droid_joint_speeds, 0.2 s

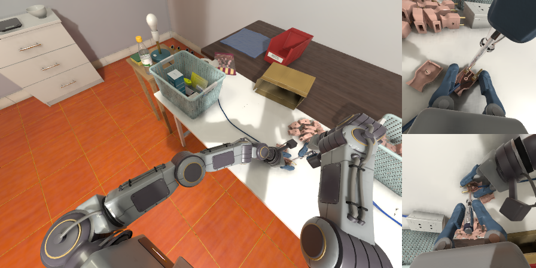R joints 111 -8 5 22 30 -86 -20, 565 -178 113, 4 1 -100, 2 100 1, 12. L joints 88 -17 48 31 -5 -19 119, 568 -168 15, 42 -78 -47, -88 -48 0, 38. Torso joints 253. Base. Camera 216 37 559, 42 28 -87, 55 -83 0

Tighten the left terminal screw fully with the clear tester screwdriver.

[-0.15, -0.04, -0.04, -0.30, 0.16, -0.13, 1.57, 1.00, 0.00, 0.00, 0.00, 0.00, 0.00, 0.00, 0.00, 0.58, 0.000, 0.000, 0.000, 0.00]
